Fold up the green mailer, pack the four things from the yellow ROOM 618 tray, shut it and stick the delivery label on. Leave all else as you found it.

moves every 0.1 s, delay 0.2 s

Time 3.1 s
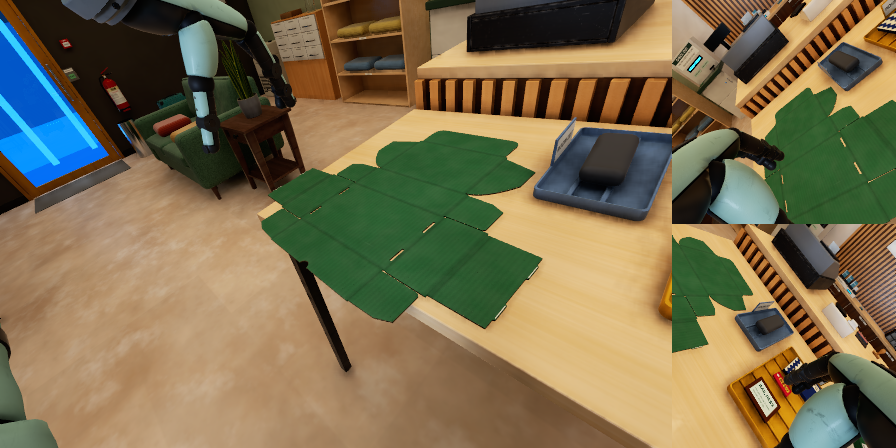C537 R554532265500600500555500583081t513490603i518589604m503590605e596506199 L473525321500600500445500417081t513510603i518411604m503410605e398522300 E536518

B508572485
B508572485
B507571485
B507569485
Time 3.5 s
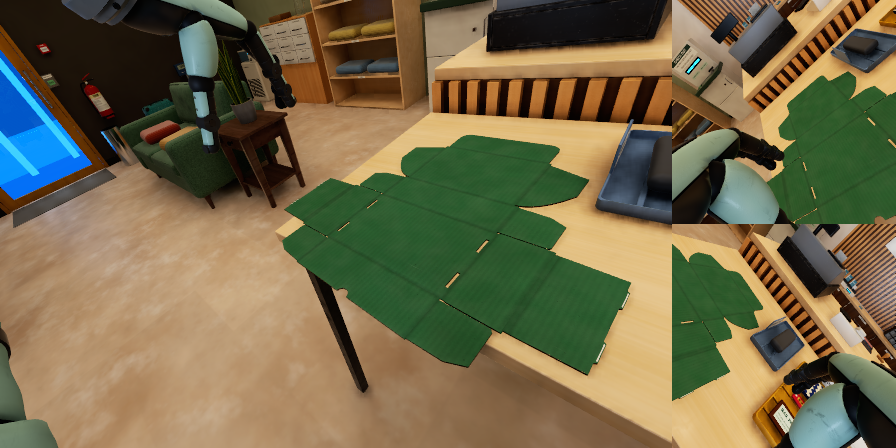C537 R554532265500600500555500583081t513490603i518589604m503590605e597506199 L473525321500600500445500417081t513510603i518411604m503410605e398522300 E536518

B507568485
B507566486
B507563487
B506559487
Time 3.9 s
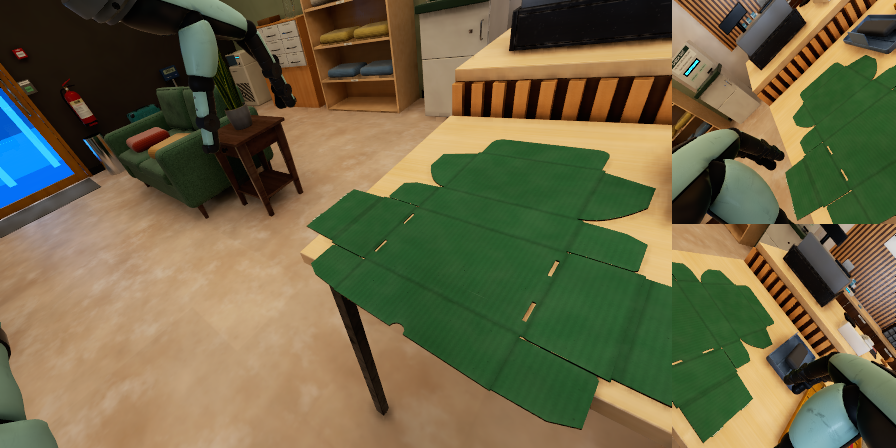C537 R554532265500600500555500583081t513490603i518589604m503590605e594506200 L473525321500600500445500417081t513510603i518411604m503410605e396522302 E536518

B506556488
B505552489
B505547490
B504542491
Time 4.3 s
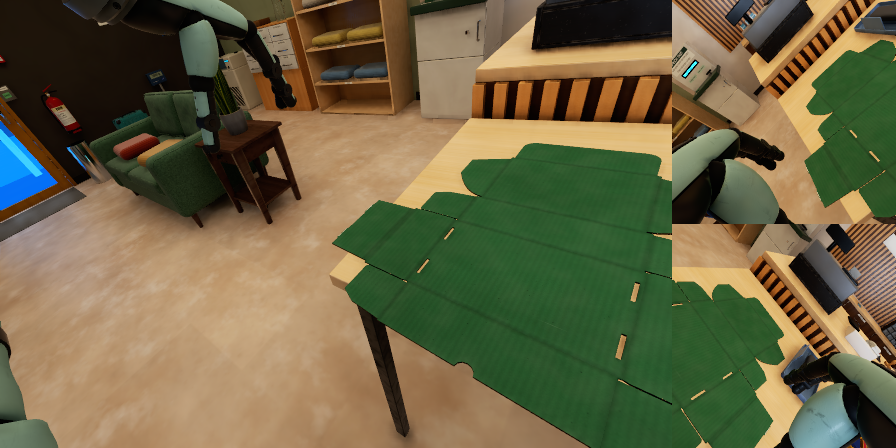C537 R554532265500600499555500583081t513490603i518589604m503590605e597506198 L473525321500600500445500417081t513510603i518411604m503410605e399522299 E536518

L501498498 B504537492
B503531493
B502525495
B502519496
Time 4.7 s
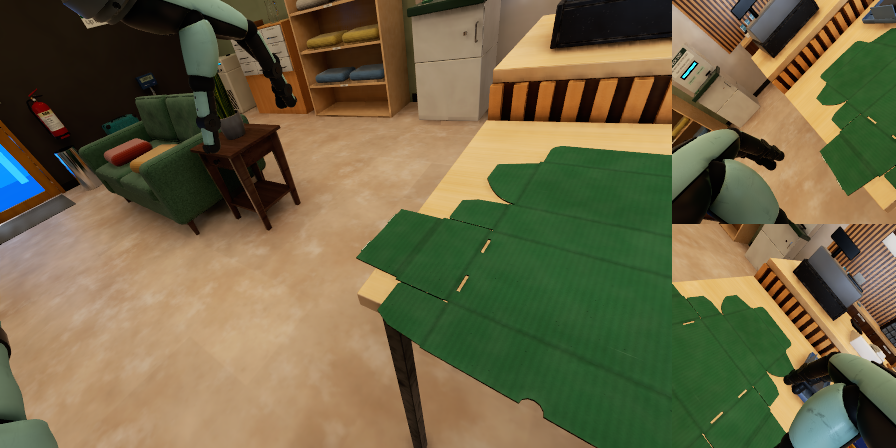C537 R554532265500600499555500583081t513490603i518589604m503590605e597506198 L474525321500600500445500417081t513510603i518411604m503410605e399522299 E536518

B502513497
B501507498
hold
hold
